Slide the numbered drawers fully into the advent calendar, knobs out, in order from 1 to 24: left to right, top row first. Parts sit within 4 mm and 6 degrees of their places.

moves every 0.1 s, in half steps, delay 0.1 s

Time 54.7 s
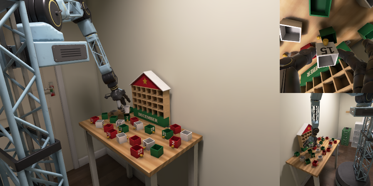C515 R465612564527594523501476597047t500464676i530595675m500534678r470598676e416437544

R563504376499462501500e585514494
R563504376499462501500e586522492
R565504374500460500500
R565504374500460500500
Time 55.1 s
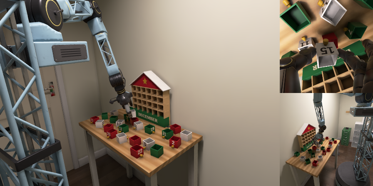C515 R477613538520594528474477594047t500464676i530595675m500534678r470598676e432441542

R565502374500460500500
R562504377499460501500
R559512383499462501500e584564480
R553522399500468500500e573572480
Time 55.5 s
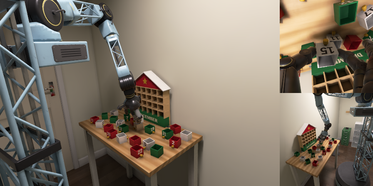C515 R490613513510594533448477582047t500464676i530595675m500534678r470598676e450451539

R537538428500478500500e553576484
R524552457500486500500
R511560480
R504562496
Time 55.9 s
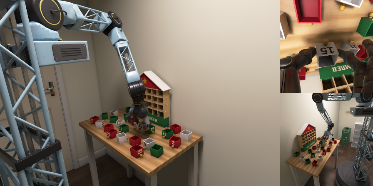C515 R496622500505594534436477573047t500464676i530595675m500534678r470598676e459466536

R500558500
R497550500
R499528499
hold
